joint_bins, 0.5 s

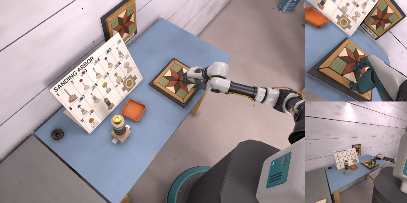R joints -10 42 108 24 -60 28, 418 -428 50, 1 -1 -100, 98 -20 1, 37, tips 15 21 124, 24 73 125, 6 73 125, -10 40 66, -21 40 59. Torso joints 390. Base. Camera 345 264 1051, 18 -44 -88, -90 -43 3

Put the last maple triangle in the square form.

75 170 186 118 131 185 186 128 119 128 128 137 128 128 137 128 128 128 128 128 128 128 128 128 128 128
